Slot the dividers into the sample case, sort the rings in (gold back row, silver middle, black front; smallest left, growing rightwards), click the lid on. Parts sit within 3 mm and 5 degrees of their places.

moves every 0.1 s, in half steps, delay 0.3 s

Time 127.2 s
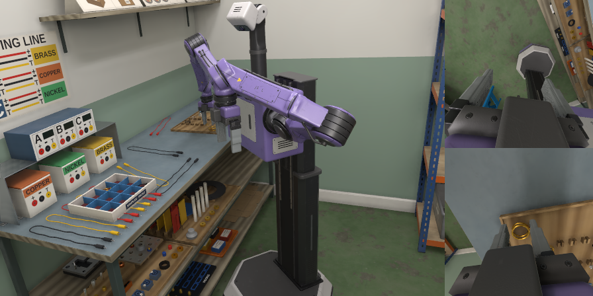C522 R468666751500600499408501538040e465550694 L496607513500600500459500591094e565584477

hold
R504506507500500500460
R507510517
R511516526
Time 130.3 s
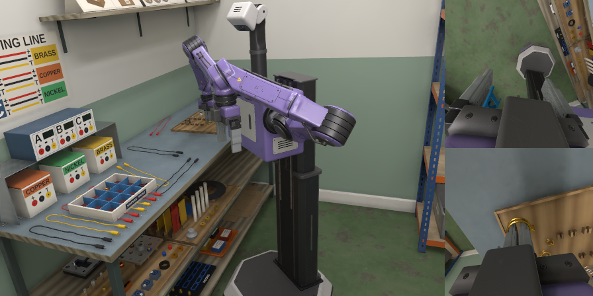C522 R466664754500600500412500547007e461552693 L496607513500600500459500591094e565584477

R391496404498534501500e465502410
R392500402498534501500e469506411
R393500398499534502500e473508410
R396502395500534500500e477510411
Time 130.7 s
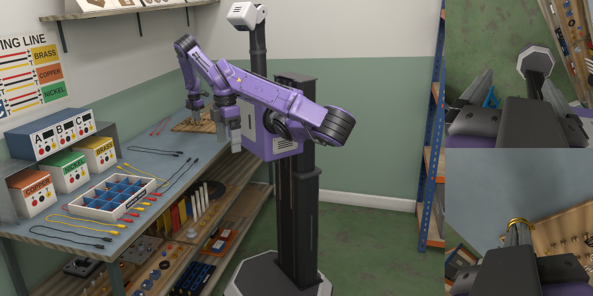C522 R449659740500600501423500563007e454549677 L496607513500600500459500591094e565584477

R401502393498534499500e483512411
R405500387498534501500e489514413
R412500385498534501500e495514413
R415500380499534502500e501514413
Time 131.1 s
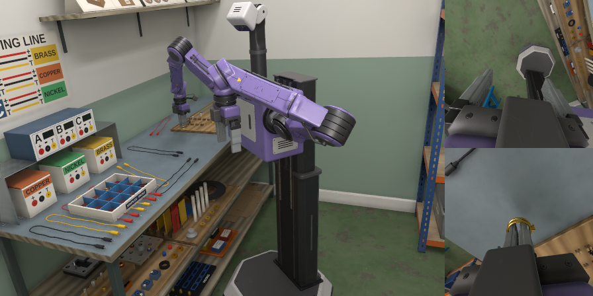C522 R432659724500600501436499577007e450550662 L496607513500600500459500591094e565584477

R420500377499536502500e505516414
R425500375499534502500e511516416
R431500370498534501500e516518419
R436500368498534501500e519518422
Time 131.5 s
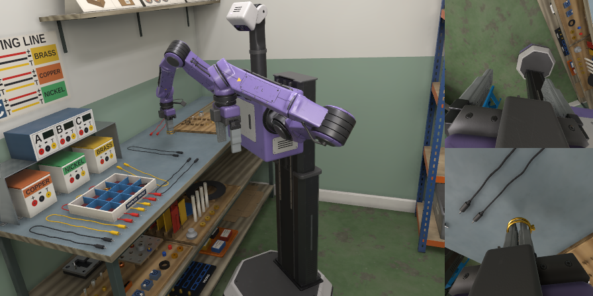C522 R418659706500600501452500588007e448553647 L496607513500600500459500591094e565584477

R440500367498534499500e522518429
R443500365498534499500e524506449
R445502366498534499500e523494472
R445500366499534502500e520488489
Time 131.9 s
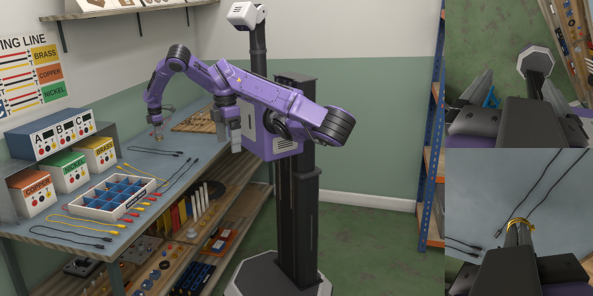C522 R406659685500600501470499595007e451556633 L496607513500600500459500591094e565584477

R445498366499534502500e515488498
R445498366499534502500e508492502
R445498366498534501500e496500505
R443498365498534501500e489508503
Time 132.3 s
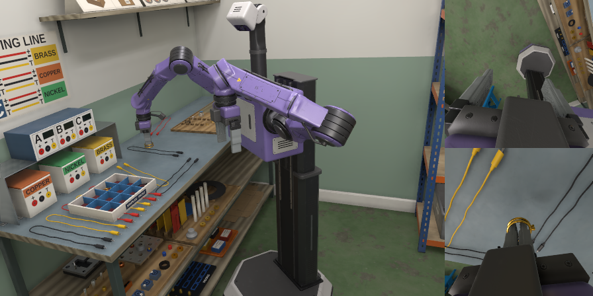C522 R397660663501600501489499599007e454556626 L496607513500600500459500591094e565584477

R445500366498536501500e484518497
R445502366499536502500e481530488
R446504369499534502500e476538484
R448508375500532500500e472546483
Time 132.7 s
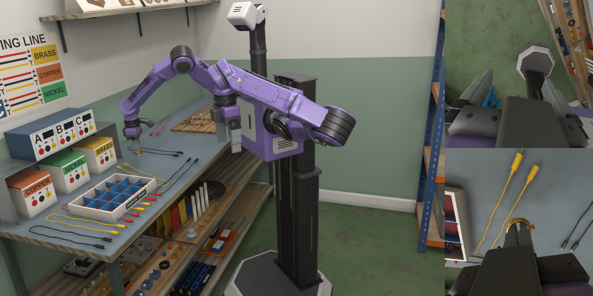C522 R390659644500600501506499600007e455556626 L496607513500600500459500591094e565584477

R455514388498530499500
R461520402498526501500
R469528424498522501500
R478534443
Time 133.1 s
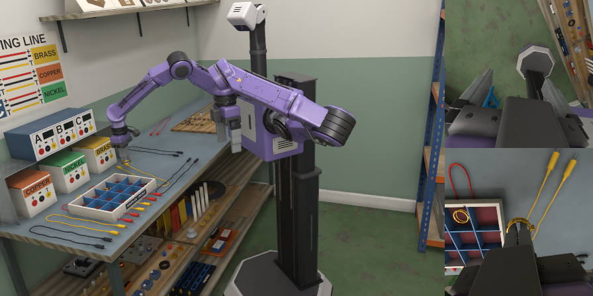C522 R380660620500600501527499596007e451561623 L496607513500600500459500591094e565584477

R487532467499508502500
R493522483
hold
hold
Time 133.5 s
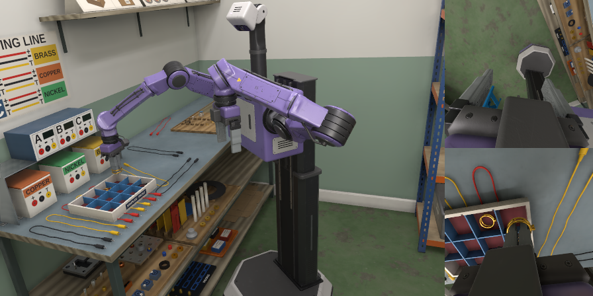C522 R374664606501600500539499592007e447570620 L496607513500600500459500591094e565584477

hold
R500516500
R500534500
R501548502
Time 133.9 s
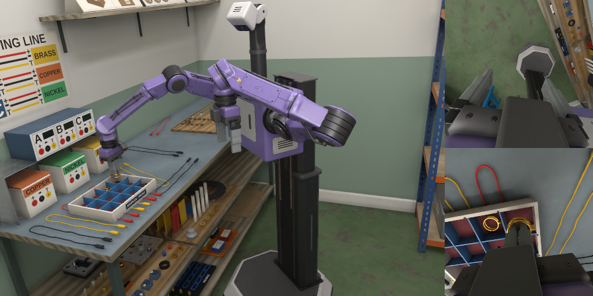C522 R373667604500600500541500591007e446573619 L496607513500600500459500591094e565584477

R499550502
R501546502
R500536500
R500524500
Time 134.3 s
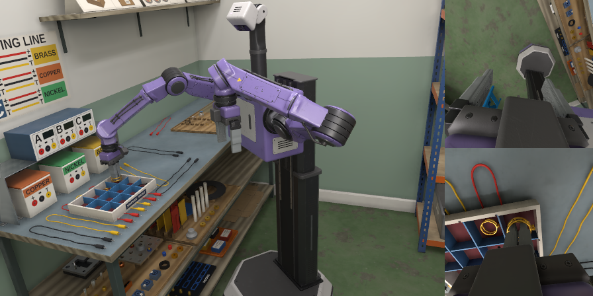C522 R373672604500600500541500591007e445575619 L496607513500600500459500591094e565584477

hold
R500504500
hold
hold
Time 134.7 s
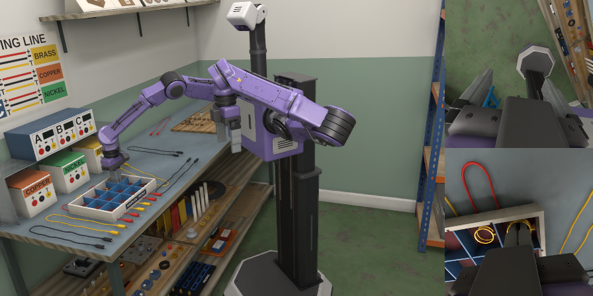C522 R373678604500600500541500591007e443579619 L496607513500600500459500591094e565584477

R500502500501500498495
hold
hold
hold
R502492501
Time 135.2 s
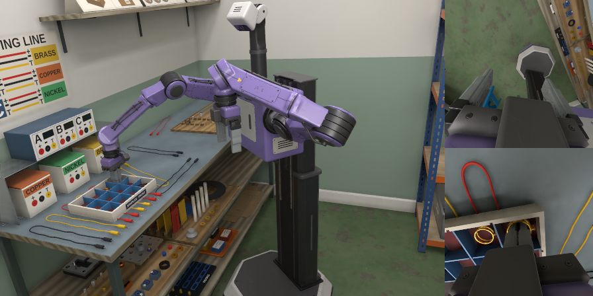C522 R373678604500600500541500591000e443579619 L496607513500600500459500591094e565584477

R502480501
R500462500
R500448500
R505434510500496500500
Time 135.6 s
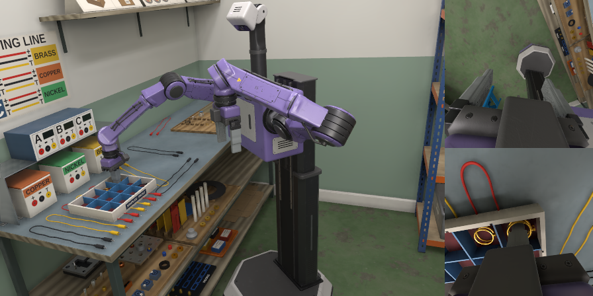C522 R373678604500600500541500591000e443579619 L496607513500600500459500591094e565584477

R516426530500488500500
R528430561500482500500e532428518
R542444594500476500500e536420528
R551464620500472500500e534422540
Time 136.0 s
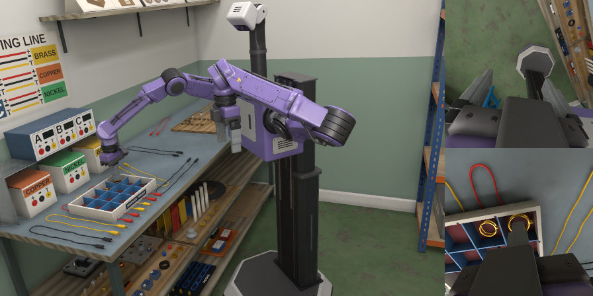C522 R373672604500600500541500591000e445575619 L496607513500600500459500591094e565584477

R558478633501470498500e529428550
R563490638501470498500e524436558
R563496638501470498500e521442563
R564500639501470498500e517448568
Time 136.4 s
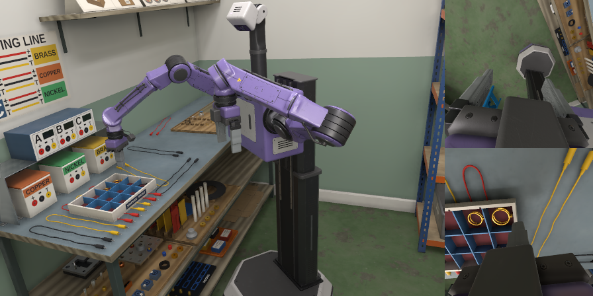C522 R379661616499600500529500596000e450562623 L496607513500600500459500591094e565584477

R564500639501470498500e516454572
R564500639501470498500
R563500638501470498500
R563502638500470500500
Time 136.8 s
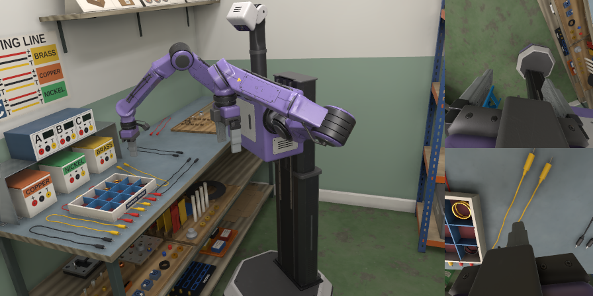C522 R388659639500600500512500599000e454552634 L496607513500600500459500591094e565584477

R563502638502470501500
R563502636502470501500
R565500637502470499500
R566500635501470498500
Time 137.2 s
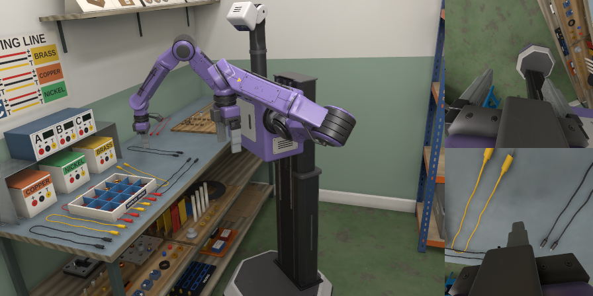C522 R397659659500600499498501600000e456546647 L496607513500600500459500591094e565584477

R567500635501470498500
R567502635502470499500e528494580
R569502636502470499500e523498563
R570502634502470499500e513504546
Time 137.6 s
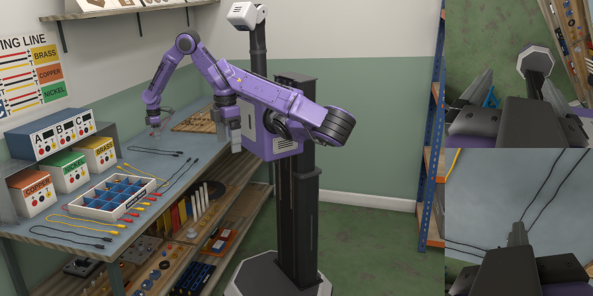C522 R408659684500600500478500598000e460542662 L496607513500600500459500591094e565584477

R572500635502470501500e505508537
R572498633502470501500e498510533
R574498633502470501500e494514534
R577498632502470499500e489520536
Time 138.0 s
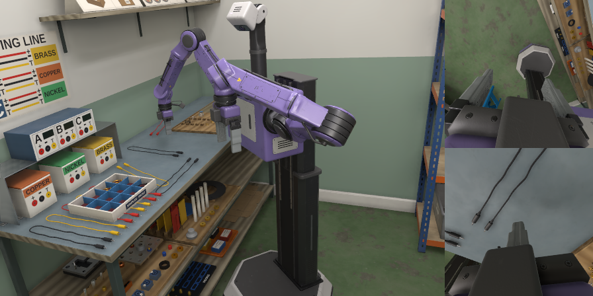C522 R418659703500600499464501593000e464541674 L496607513500600500459500591094e565584477

R577500632502470499500e486526540
R577498632502470499500e484530545
R577500630502470499500e481536549
R577498630502470501500e479542554
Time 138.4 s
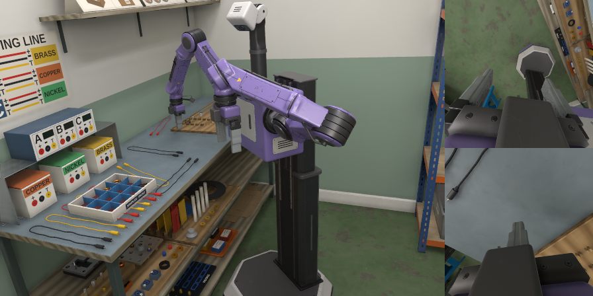C522 R429659724500600499449500586000e464543680 L496607513500600500459500591094e565584477

R577500630502470501500e478550558
R577498630502470501500e479558563
R577500630502470499500e482566566
R576500630502470499500e489574572
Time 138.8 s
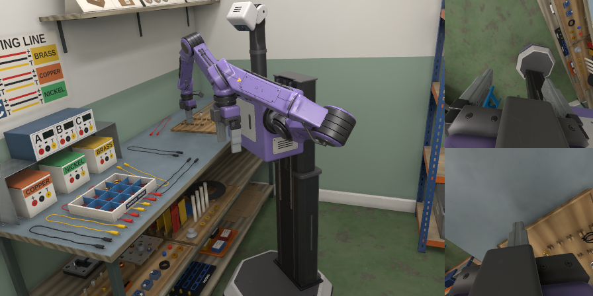C522 R443660748500600499433500574000e462549688 L496607513500600500459500591094e565584477

R576500630502468499500e500580577
R574504627502470501500e511584581
R572508622502472501500e519592581
R566514612502474501500e527594577
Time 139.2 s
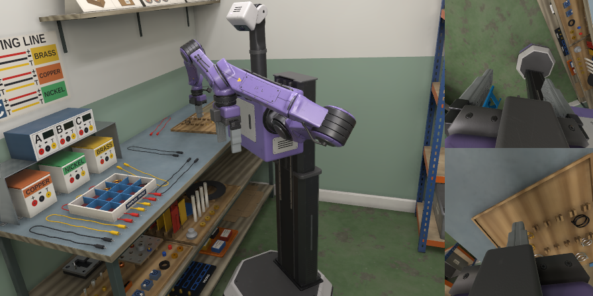C522 R454659767500600499423500564000e459559699 L496607513500600500459500591094e565584477

R558520597502476501500e528596567
R544530576502480501500e525590554
R530538553e519576539
R518536531
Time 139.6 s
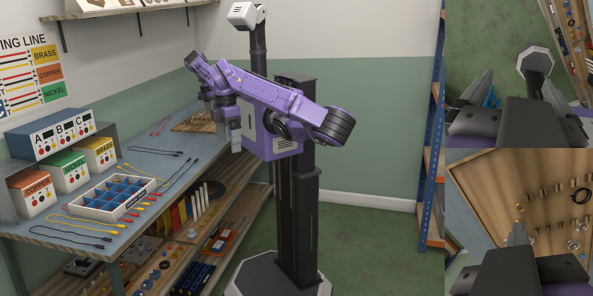C522 R466660787500600500414500550000e461573712 L496607513500600500459500591094e565585477

R508524515500498500500
hold
hold
hold
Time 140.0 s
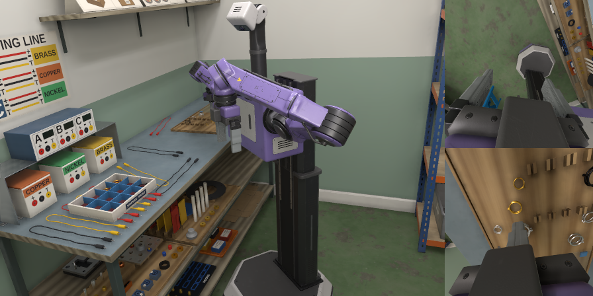C522 R473666800500600500409500541000e465586720 L496607513500600500459500591094e565584477

hold
R510510522502500501500
R517522539
R521536542
R517546534
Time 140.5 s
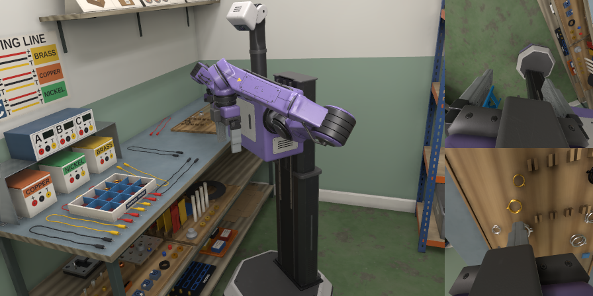C522 R474667801500600500409500541000e466588721 L496607513500600500459500591094e565584477

R510546522
R503538509
R501524502
R500512500
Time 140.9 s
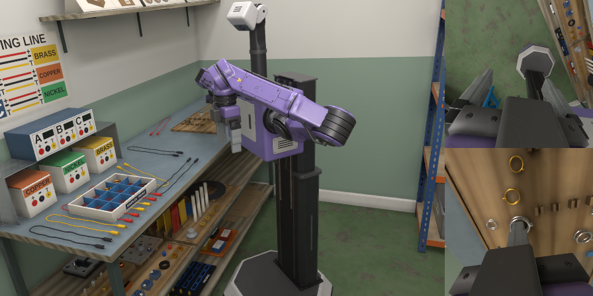C522 R476672807500600500409500541000e471597725 L496607513500600500460500591094e565584477

hold
hold
hold
hold
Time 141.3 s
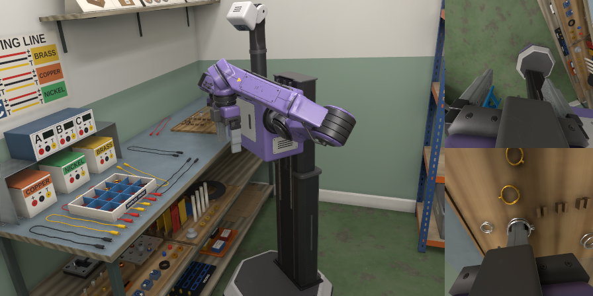C522 R477677808500600500409500541000e474601726 L496607513500600500459500591094e565584477

R500500500500500500509
hold
hold
hold
hold
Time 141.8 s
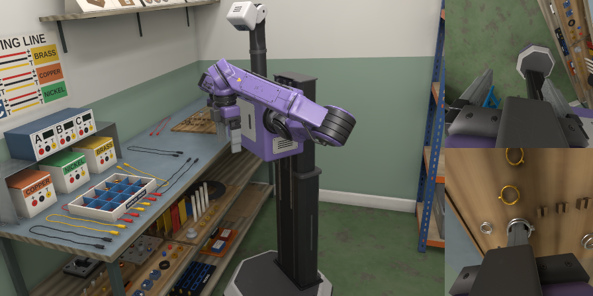C522 R477677808500600500409499541005e474601726 L496607513500600500459500591094e565584477

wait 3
R500498500
R500492500
R500478500
R499460498
R491436487500506500500
R480420469500514500500
R460422438500522500500e430398447
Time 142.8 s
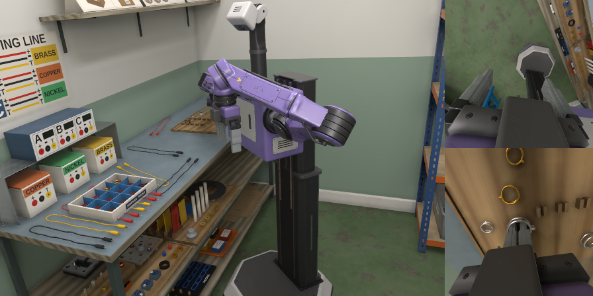C522 R477676808500600500409500541007e473601726 L496607513500600500459500591094e565584477

R442438407500526500500
R429460384498528499500
R422478372499528498500
R421490367497528497500
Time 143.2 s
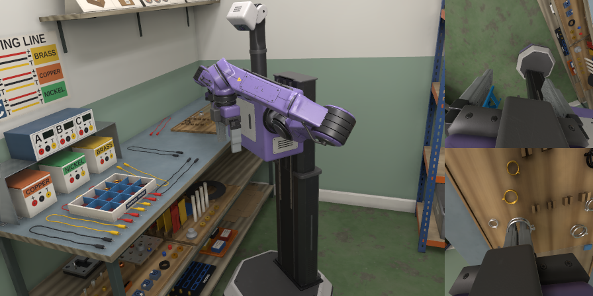C522 R475665804499600501411499546006e467590722 L496607513500600500460500591094e565584477

R421496367496528499500
R421500367496528499500
R421500369498528499500
R423500370498528499500
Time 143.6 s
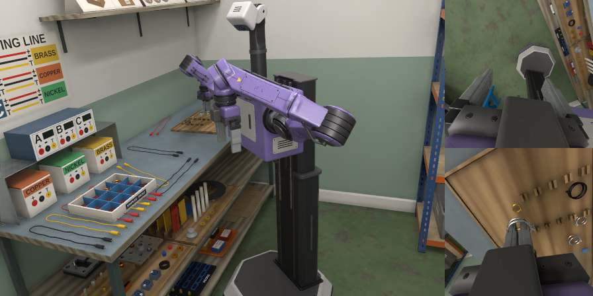C522 R463659785500600502420499560006e453574706 L496607513500600500459500591094e565584477

R423500370498528499500e463468386
R423500370498528499500e470476386
R423500370498530499500e474482386
R423502370498530499500e482484386
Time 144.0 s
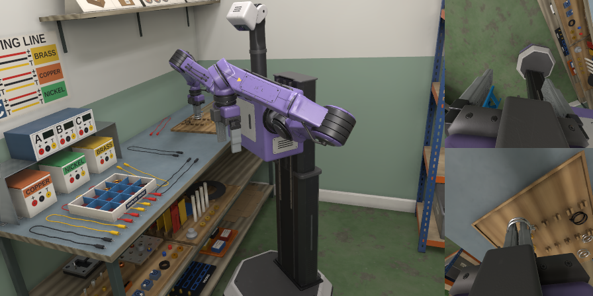C522 R452659767500600501429499570006e445566689 L496607513500600500459500591094e565584477

R422502372498530499500e491486386
R423502370498528501500e498490389
R422500372498528501500e504494390
R423500370498528501500e510496392
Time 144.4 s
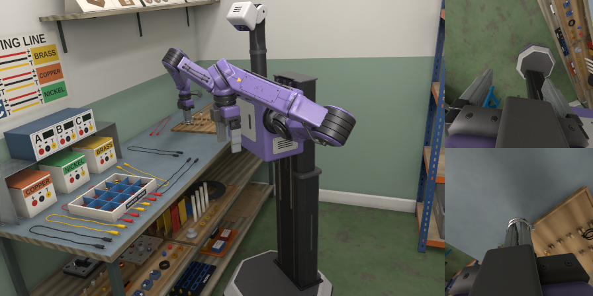C522 R437659743500600501443499582007e441562670 L496607513500600500459500591094e565584477

R425500368498530499500e516498394
R430500366498530499500e521500396
R433500365500530500500e528502400
R437500362500528500500e534504404
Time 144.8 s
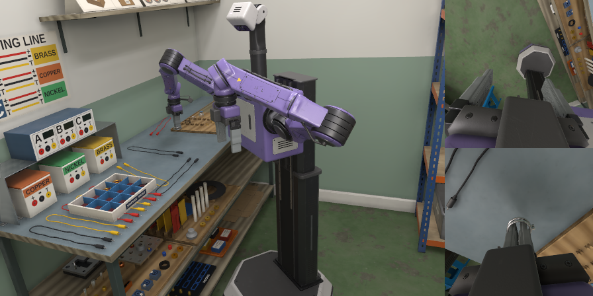C522 R425659722500600501456499590007e441561652 L496607513500600500459500591094e565584477

R442500361498528501500e538506409
R447500358498528501500e545498422
R451500358498530501500e548482444
R454500356498530499500e553468464
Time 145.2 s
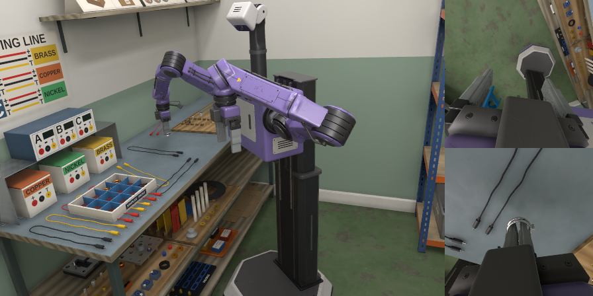C522 R415659703500600501470499595007e445561635 L496607513500600500459500591094e565584477

R459498354498530499500e551462478
R461498352498528499500e548464487
R463498353499528502500e540468491
R465498354499528502500e533476495
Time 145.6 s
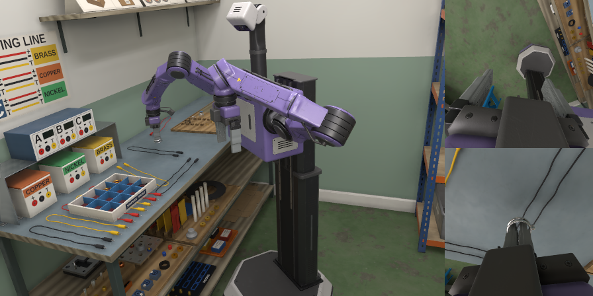C522 R407660680500600501486499599006e453560624 L496607513500600500459500591094e565584477

R468498352499528502500e524482497
R468498352498528501500e515488500
R466498352498528501500e506496500
R468500352498528501500e496502501
